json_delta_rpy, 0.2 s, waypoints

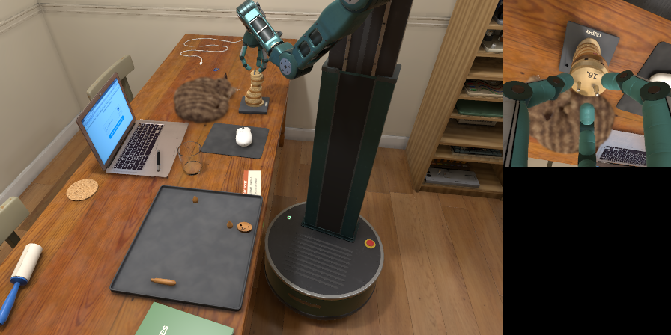R -204 -413 189, 0 0 -100, 100 6 0, 38, tips 0 -27 153, 24 14 153, -24 14 152. Base. Camera 1002 132 827, -67 -32 -67, -41 91 -2

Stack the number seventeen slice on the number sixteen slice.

{"arm": {"position": {"x": 23.3, "y": 20.8, "z": 22.9}, "rotation": {"roll": -0.8, "pitch": 0.1, "yaw": 1.3}, "grip": 0.23, "thumb": {"thumb_x": 0.0, "thumb_y": 2.9, "thumb_z": -1.0}, "index": {"index_x": -3.5, "index_y": -2.0, "index_z": -1.0}, "middle": {"middle_x": 3.5, "middle_y": -2.0, "middle_z": -1.0}}, "base": {"forward": 0.1, "left": 0.0, "turn_left": 0.0}}
